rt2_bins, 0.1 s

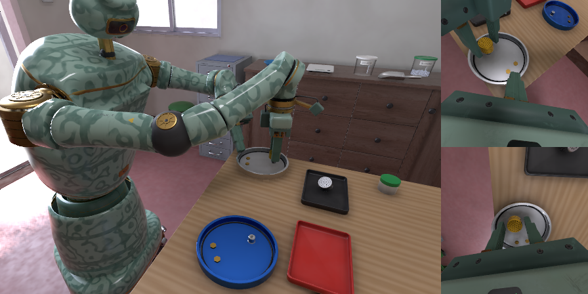R 678 -27 36, 1 0 -100, 15 -99 1, 41. L 583 -18 31, 43 -59 -68, -82 -58 -1, 0. Camera 685 -624 373, -22 84 -49, 97 26 1

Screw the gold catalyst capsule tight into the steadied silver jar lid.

0 128 128 128 128 128 173 161 128 128 128 128 128 128 254
